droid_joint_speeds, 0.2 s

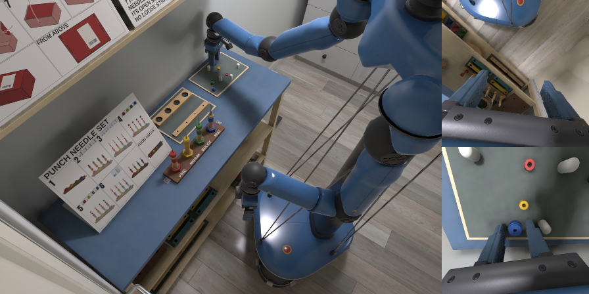R joints 45 38 52 0 -89 -18, 482 -617 34, 0 0 -100, 46 89 0, 38. L joints -11 -10 123 0 -113 11, 353 161 65, 0 0 -100, 0 100 0, 94. Torso joints 719. Base. Camera 472 628 1143, -2 -55 -84, -100 -1 3

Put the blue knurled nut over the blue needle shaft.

[0.00, 0.03, -0.21, 0.00, 0.18, 0.00, 0.59, 0.00, 0.00, 0.00, 0.00, 0.00, 0.00, 0.00, 0.000, 0.000, 0.000, 0.00]
